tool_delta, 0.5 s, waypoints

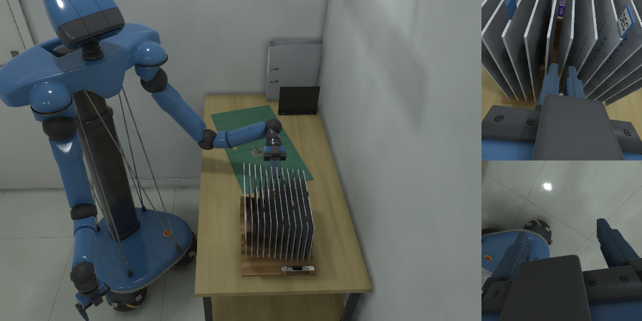R -522 1442 770, 0 100 0, -67 0 -74, 94. L 154 1190 1224, 2 42 -91, -100 2 -1, 12. Base. Camera 2155, 1 67 74, 100 -1 0

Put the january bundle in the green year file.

R500500500 L500500517501500498488 B500500500
